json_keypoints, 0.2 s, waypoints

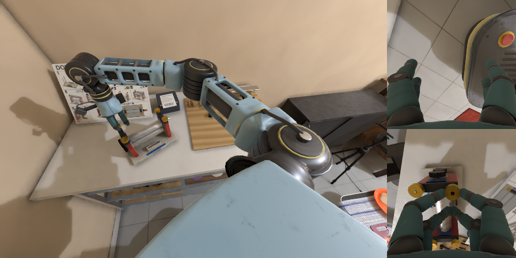R 548 -83 962, -1 0 -100, 99 -15 -1, 18, tips 18 -15 130, 19 19 130, -19 3 130, -19 -6 130. L 93 290 373, 0 0 -100, 0 -100 0, 112, tips 19 66 131, 19 -66 131, -19 -66 131, -19 66 131. Base. Head -44 52. Camera 107 -52 1355, 44 -44 -78, -70 -72 0
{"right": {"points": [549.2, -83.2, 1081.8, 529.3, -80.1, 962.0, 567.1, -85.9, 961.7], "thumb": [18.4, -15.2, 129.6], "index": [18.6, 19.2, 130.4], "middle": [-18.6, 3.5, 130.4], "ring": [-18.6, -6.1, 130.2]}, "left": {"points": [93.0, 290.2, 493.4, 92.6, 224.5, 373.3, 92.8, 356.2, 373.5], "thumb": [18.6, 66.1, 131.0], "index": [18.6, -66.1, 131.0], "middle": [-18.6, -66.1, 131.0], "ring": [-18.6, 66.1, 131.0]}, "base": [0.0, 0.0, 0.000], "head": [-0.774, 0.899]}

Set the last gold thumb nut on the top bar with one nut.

{"right": {"points": [548.8, -82.9, 1075.7, 536.3, -80.7, 955.8, 559.5, -84.3, 955.6], "thumb": [18.4, 4.9, 120.4], "index": [18.6, -15.8, 110.4], "middle": [-18.6, -28.2, 106.1], "ring": [-18.6, 25.7, 107.1]}, "left": {"points": [93.0, 290.0, 493.5, 92.6, 224.4, 373.3, 92.8, 356.1, 373.7]}, "base": [0.0, -0.1, 0.000]}
